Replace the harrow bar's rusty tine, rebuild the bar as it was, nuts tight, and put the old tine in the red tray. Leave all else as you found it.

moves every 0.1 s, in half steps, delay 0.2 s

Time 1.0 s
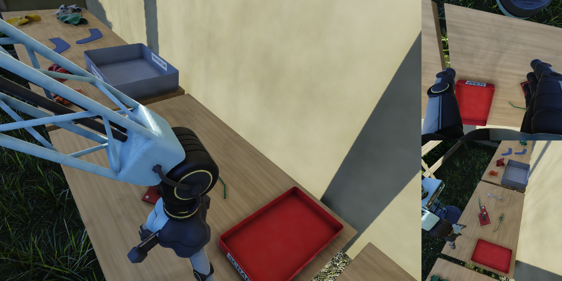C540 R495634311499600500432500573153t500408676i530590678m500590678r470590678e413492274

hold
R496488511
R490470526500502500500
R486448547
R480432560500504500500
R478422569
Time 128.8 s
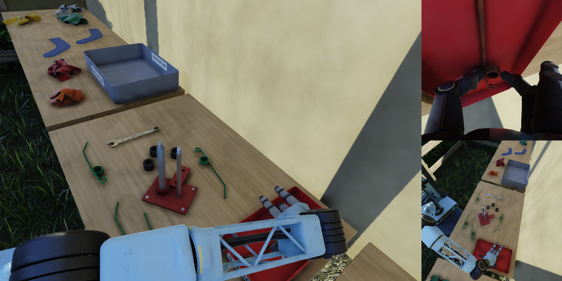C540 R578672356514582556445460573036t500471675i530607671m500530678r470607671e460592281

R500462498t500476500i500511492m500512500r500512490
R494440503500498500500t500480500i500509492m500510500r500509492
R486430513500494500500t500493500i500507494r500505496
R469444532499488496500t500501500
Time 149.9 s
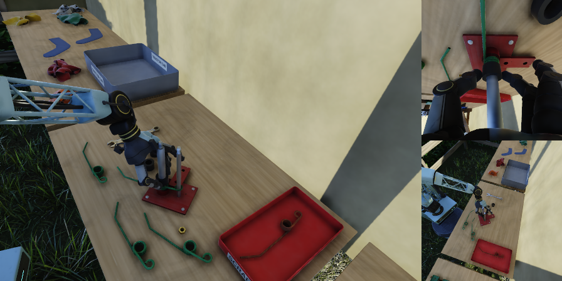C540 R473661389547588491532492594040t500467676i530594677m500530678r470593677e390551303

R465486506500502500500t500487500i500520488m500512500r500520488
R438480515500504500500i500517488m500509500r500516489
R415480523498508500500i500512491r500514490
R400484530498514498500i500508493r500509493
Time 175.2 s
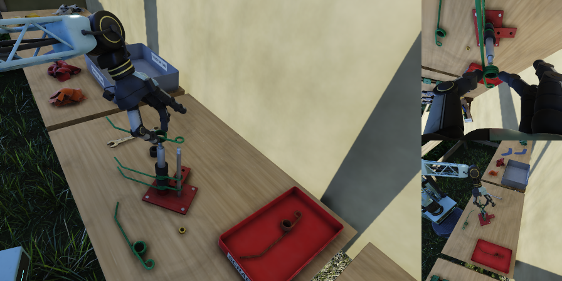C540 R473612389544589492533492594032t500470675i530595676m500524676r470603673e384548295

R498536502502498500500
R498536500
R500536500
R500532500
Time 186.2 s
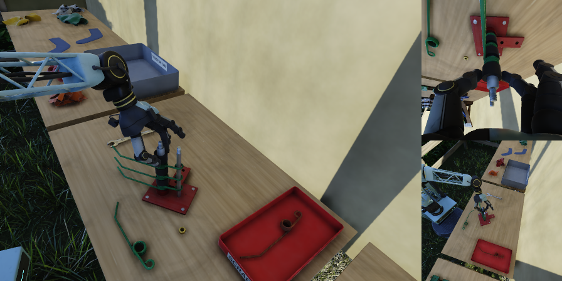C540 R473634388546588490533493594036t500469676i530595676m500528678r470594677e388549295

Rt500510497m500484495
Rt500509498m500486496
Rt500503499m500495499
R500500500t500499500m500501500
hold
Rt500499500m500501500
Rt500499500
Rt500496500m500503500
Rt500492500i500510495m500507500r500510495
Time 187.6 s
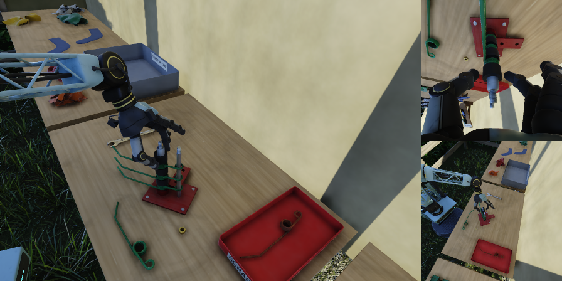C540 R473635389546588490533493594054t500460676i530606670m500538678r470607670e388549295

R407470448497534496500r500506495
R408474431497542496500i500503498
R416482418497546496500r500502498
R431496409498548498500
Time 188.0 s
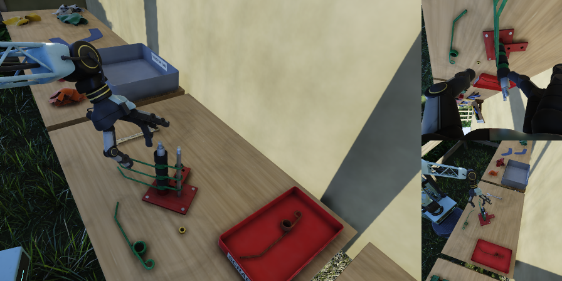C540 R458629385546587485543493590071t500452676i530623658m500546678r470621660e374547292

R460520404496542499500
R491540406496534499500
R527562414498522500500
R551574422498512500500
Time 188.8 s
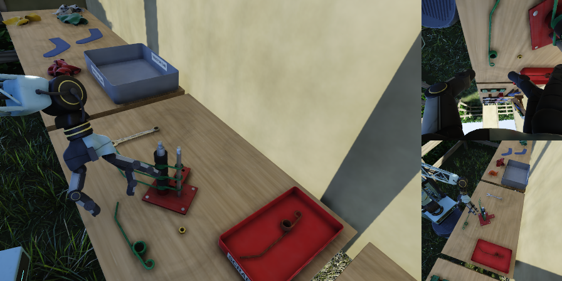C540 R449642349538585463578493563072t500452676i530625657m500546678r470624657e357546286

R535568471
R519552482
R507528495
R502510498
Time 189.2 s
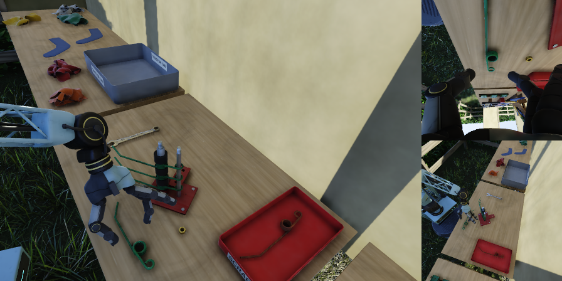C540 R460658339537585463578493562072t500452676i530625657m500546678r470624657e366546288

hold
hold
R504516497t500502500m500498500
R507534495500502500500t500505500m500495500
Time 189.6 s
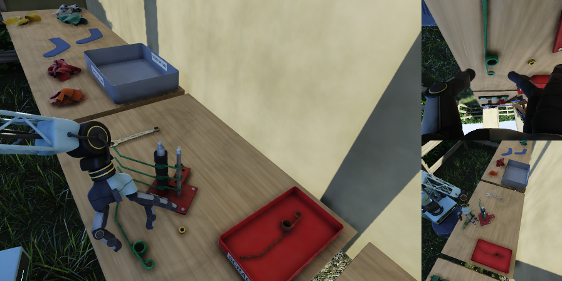C540 R461662339538585463578492562072t500452676i530625657m500546678r470624657e368546288

R511544492t500509500m500491500
R511542492t500510500m500489500
R509536492t500506500i500499501m500491499r500498502
R507530495t500501500i500500499m500499500r500501500
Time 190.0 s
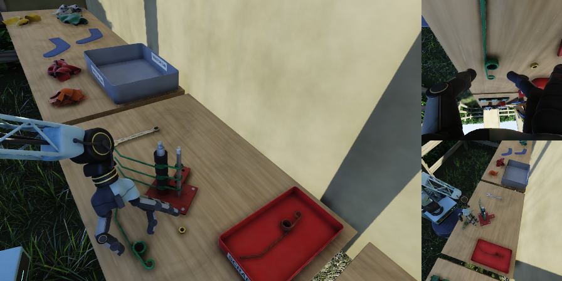C540 R462668338537585463579492561064t500455676i530625657m500542678r470624657e373546289

R503518495t500502500m500499500
Rt500505499i500500499m500493499r500500501
Rt500513497i500499501m500481495r500494505
Rt500518495i500496503m500474492r500493506
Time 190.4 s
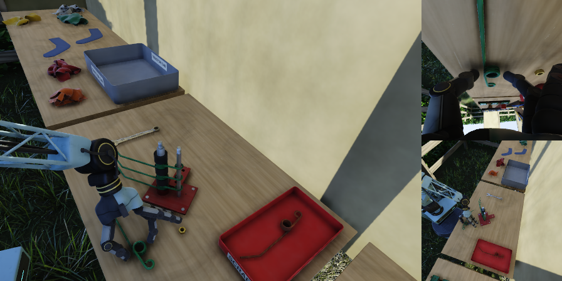C540 R463674337537585463579492561052t500461676i530623658m500536678r470624657e378547290

Rt500499501i500505495m500503502r500501499
Rt500501501m500500502
Rt500510498i500505495m500486496r500504496
Rt500520494i500500499m500470488r500498502
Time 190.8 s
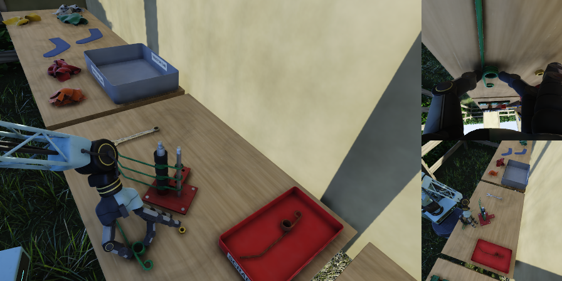C540 R463674336537585463578492561034t500468674i530616665m500525676r470617664e378547290

R500496500t500522492i500496503m500469486r500493506
R500474500t500523492i500495504m500468486r500493505
R500448502i500497502m500468487r500493505
R500422510500496500500i500498501r500495503
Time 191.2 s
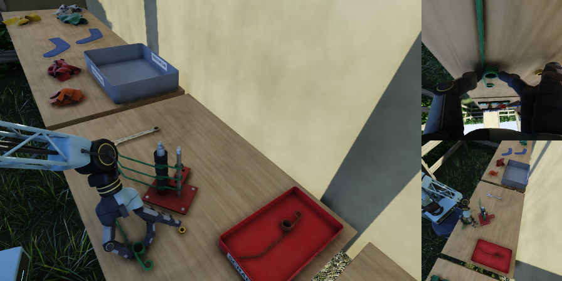C540 R463674336537585463578492562032t500469675i530615665m500524676r470618663e377547290

R504406522500490500500i500498501
R506392535500484502500i500496502m500468486r500501499
R508384543503480504500i500494503
R509380547503478504500
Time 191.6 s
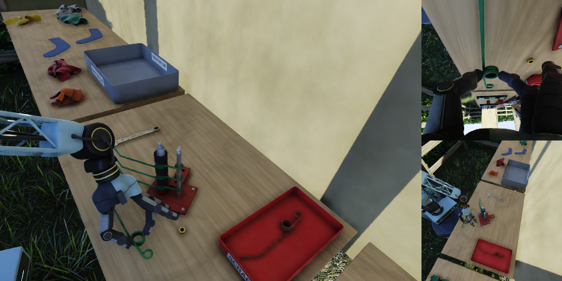C540 R464659339539585464576492564032t500469675i530609669m500524677r470605672e368546288

R509380547502478502500i500494503
R509382549502478502500i500494503
R510382553502478502500i500494503
R511388563502476502500
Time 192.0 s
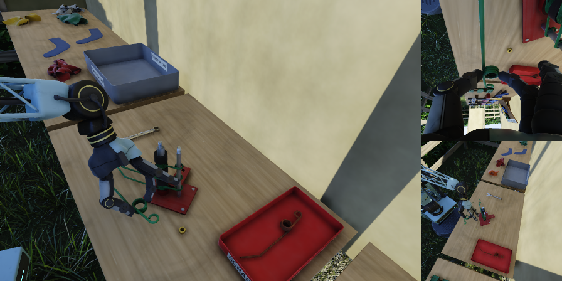C540 R466635348541587472566492575032t500469675i530602673m500524677r470603674e360546286

R516402576502474502500i500496502
R519426592501472504500
R521452608501472504500
R522486612503474504500
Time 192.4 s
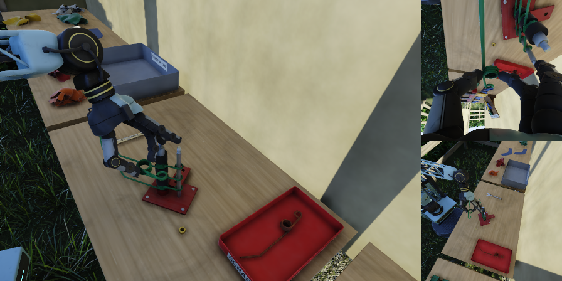C540 R468612362544588481552492585032t500469675i530597676m500524677r470603674e362546287

R520514602502478502500e585510529
R515532571502486500500
R509540537502492500500
R501528514
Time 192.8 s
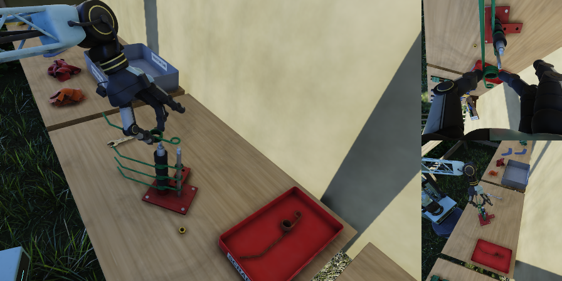C540 R472607384544589490536493593032t500469675i530595676m500524677r470603674e380547293

hold
hold
hold
hold
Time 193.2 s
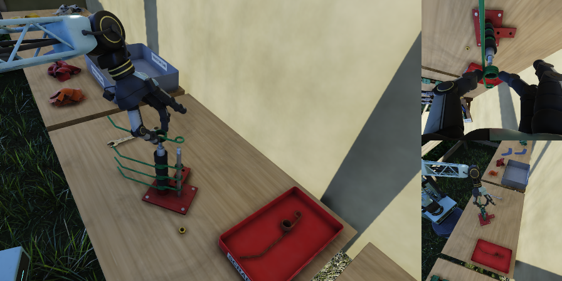C540 R474613389545589492533492594032t500469675i530595676m500524677r470603674e384548294

hold
R496512501500496502500
R496528503502494502500
R496536503502494502500
R498538500
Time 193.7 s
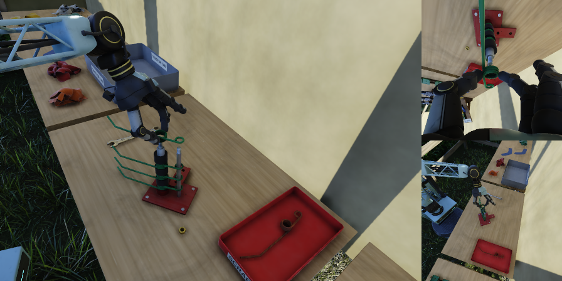C540 R473613389544589493532492595032t500469675i530595676m500524677r470603674e384548294

R500536498
R500532498
R500520498
hold
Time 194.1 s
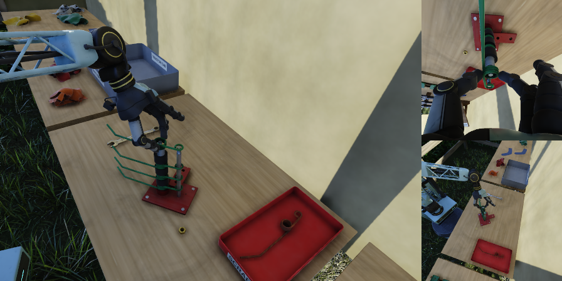C540 R473620389544590495529491595032t500469675i530595676m500524677r470603674e383548294

hold
hold
hold
R500508500500500498500
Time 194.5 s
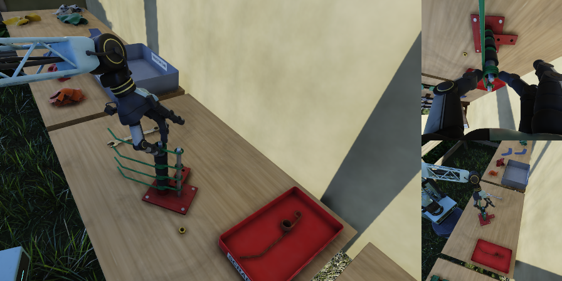C540 R473624389544590495529491595032t500469675i530595676m500524677r470603674e384548294

R498516500497500496500
R498520500497500494500
R498516500
R498508500500500498500
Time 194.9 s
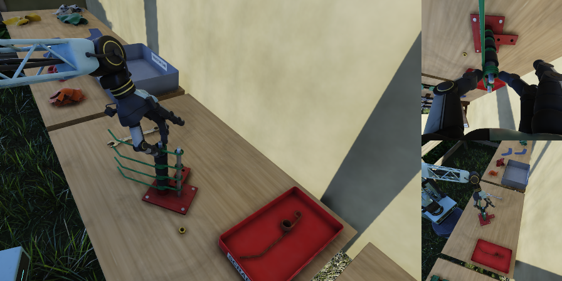C540 R473626389545589494529492595032t500469675i530595676m500524677r470603674e384548294

hold
R500502500
hold
Rt500517495m500475491r500504497
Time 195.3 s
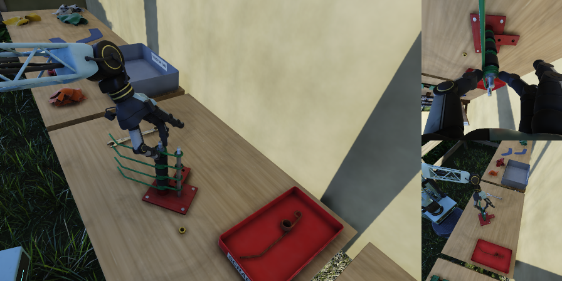C540 R473628389547588493529492595032t500470675i530595676m500524677r470603674e384548295

Rt500506499m500491498r500502499
R502500500t500499500m500500501r500501500
Rm500501500
hold
Rt500499500m500500499
Rt500497500i500505497m500503499r500504498
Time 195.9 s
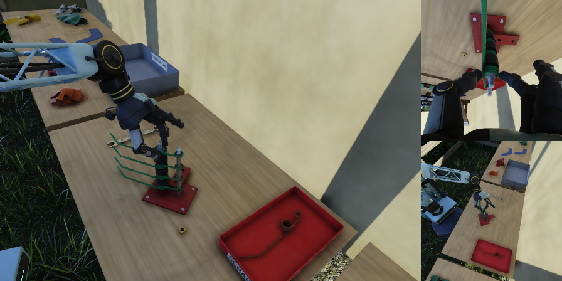C540 R473628389547588493529492595036t500468675i530595676m500527678r470603674e384548295

Rt500492500i500513493m500510500r500510494
R496498501t500487500i500519489m500515500r500515490
R474490505500502500500t500487501i500519488m500514501r500510492
R453478510500504500500t500488501i500516489m500512501r500508494
R450468527501516504500t500493501i500511491r500505496
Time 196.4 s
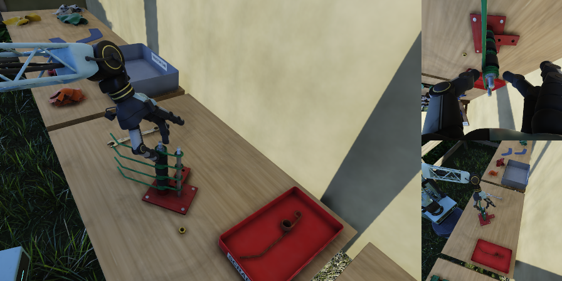C540 R472627389547588493529492595055t500459675i530609669m500537677r470614666e384548295

R465466543504530509500t500497500i500507494r500507495
R490478557507544515500i500503497
R506488558509556517500i500505496r500505495
R524512553513566518500
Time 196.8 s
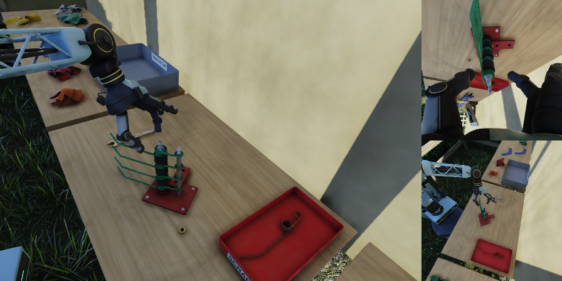C540 R464621396542590489543491590072t500451676i530620661m500546678r470619662e385548297

R536542542520578519500r500505496
R549572524524584518500r500503497e578540541
R558596508525584516500e569532520
R562608495525582514500r500505496
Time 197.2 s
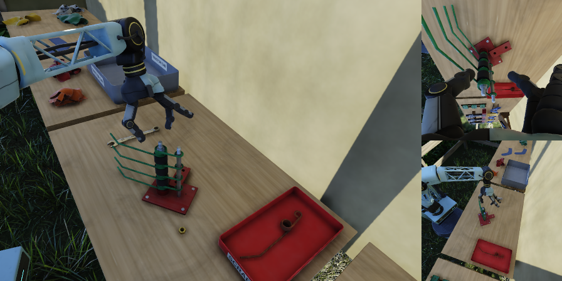C540 R468626406523596483582490556072t500451676i530625657m500546678r470620661e404556310

R559612491526580511500r500505496
R557612490526576511500r500508493
R553606488524570510500r500504496
R541592491519552507500
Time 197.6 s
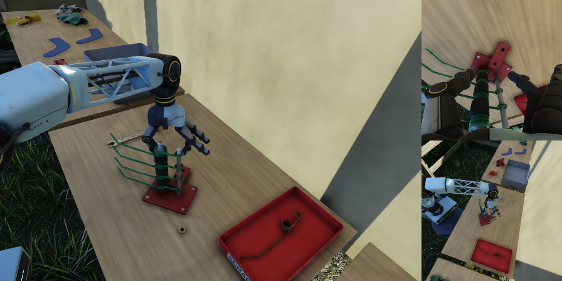C540 R480648405506599492600494499072t500451676i530625657m500546678r470622660e416562313

R524572496511530502500
R508544499506512499500
hold
R500504498
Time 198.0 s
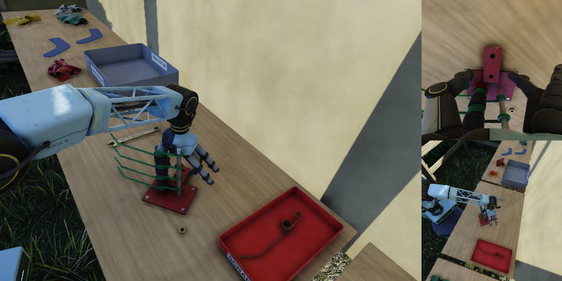C540 R487666404500600501594500467072t500451676i530625657m500546678r470624657e422565312

R500498498500498500500
hold
hold
R500516502t500504500m500496500
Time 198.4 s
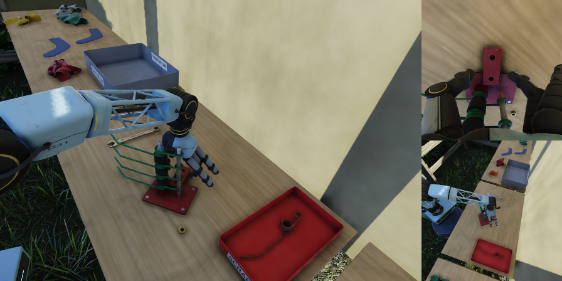C540 R487667404501600502594500467072t500451676i530625657m500546678r470625657e423565312

R500534502t500505500m500495500e514510501
R500542500t500505500m500495500
R500532498500498500500t500505500m500495500
R498518500t500505500m500495500
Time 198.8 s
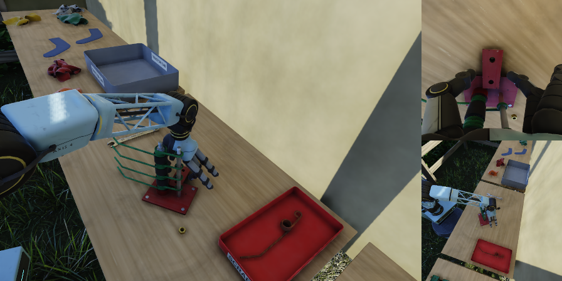C540 R487672404500600502594500467066t500454676i530625657m500543678r470625657e424566312

Rt500503500i500499501m500495499r500500501
R500500500t500509498i500496503m500486497r500495504
Rt500515497i500493506m500477494r500493506
Rt500501500i500501499m500501501r500500499
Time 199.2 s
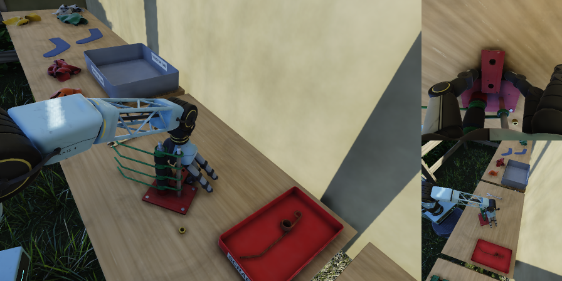C540 R487675404501600502595500468057t500458676i530625657m500539678r470625656e425567313

Rt500498501m500505502r500506495
Rt500506499i500501499m500492499r500507494
Rt500517496i500494505m500474492r500501499
Rt500524493i500493506m500464486r500494505
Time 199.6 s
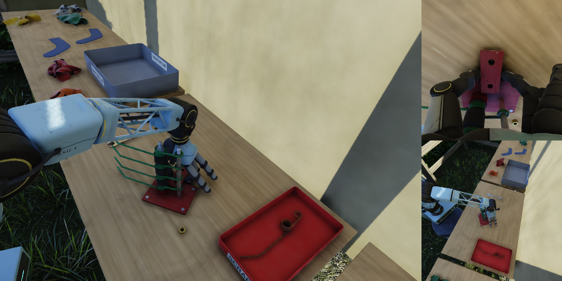C540 R487675404500600502595500468046t500463675i530623658m500532677r470618662e425567313

Ri500492506m500468487r500492506
R500496500t500524493i500492506m500467487r500492506
R501476504i500492506r500492506
R504450509500498500500i500492505r500492505
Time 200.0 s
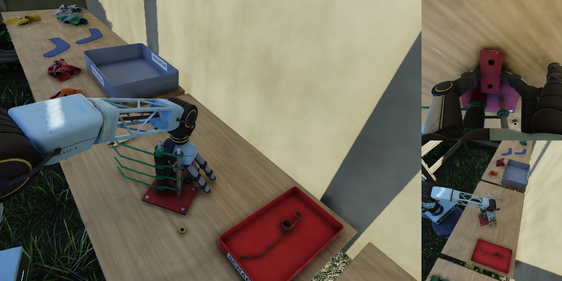C540 R487675404500600502595500468038t500466675i530617663m500527677r470617663e425567313

R504420511500484500500i500492505m500466486r500492505
R504402509500468500500t500522493i500492505
R501384506500446498500i500492505r500494503
R500374502498430498500r500494503
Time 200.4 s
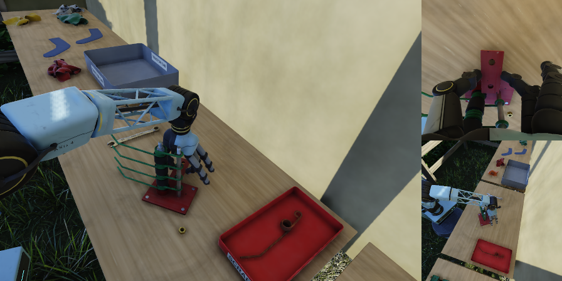C540 R488664406500600502597500475038t500467675i530606671m500528677r470606671e424566312

R500370500498422500500e506498487
R500370498498422500500t500521493i500499500m500466486r500494503e512502490
R498372490498418500500
R493378485498416500500
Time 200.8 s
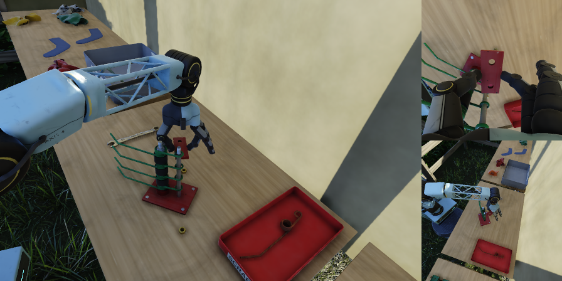C540 R488638407500600501597500525038t500467675i530600675m500528677r470600674e423564310

R491402471498422500500i500498501r500497501
R486430458498430500500
R479464441500440500500
R475486429500446500500
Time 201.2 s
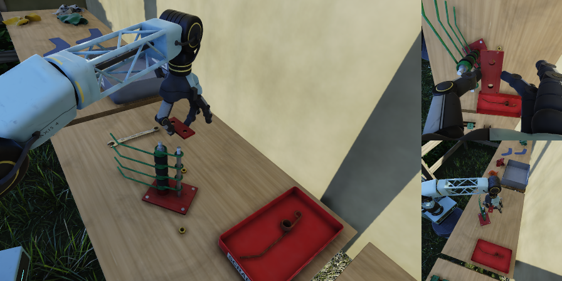C540 R487617403500600501572500569038t500467675i530599675m500528677r470596676e423564307

R478498433498458498500
R483504450498468500500
R491518471498482500500e487492474
R497528484500492500500
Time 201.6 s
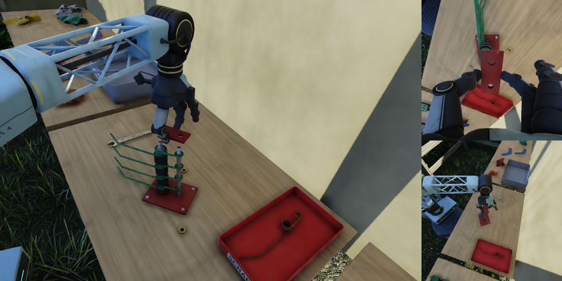C540 R482613389501600500538500592038t500467675i530597676m500528677r470595676e416558296

R499522496
hold
hold
hold
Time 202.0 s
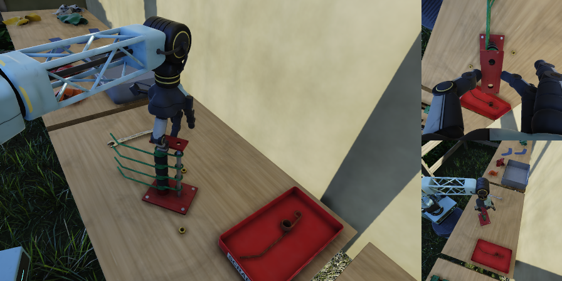C540 R481617386500600500532500595038t500467675i530597676m500528677r470595676e413556292

R502504500498500502500
R502510500
R504510501
R500504500
R500504500
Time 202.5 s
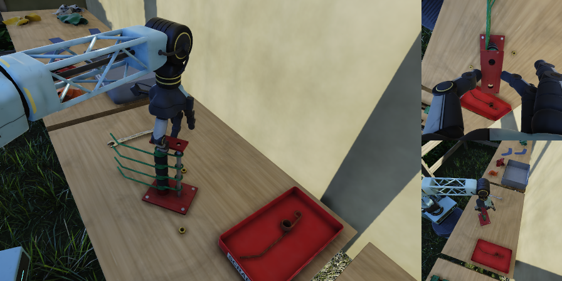C540 R481618386499600499532501595038t500467675i530597676m500528677r470595676e414557293

R500508498
R500508500
R500510500
hold
